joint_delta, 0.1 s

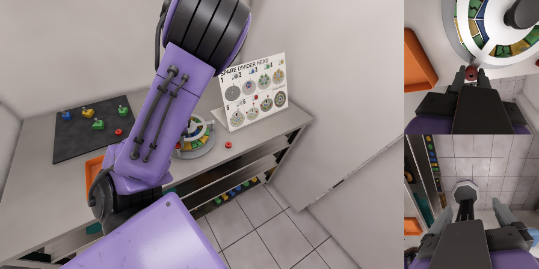R joints 151 45 66 107 -2 -123 99, 388 -170 385, 0 0 -100, 0 -100 0, 94. L joints 146 -4 -49 133 62 -43 -18, 284 464 93, 0 0 -100, 85 -53 0, 30. Torso joints 734. Base. Head 52 48. Camera 99 63 628, 41 53 -74, 79 -62 0

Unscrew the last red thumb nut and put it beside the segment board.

R500502500501500500500500 L464467483502569459842470 B500500500
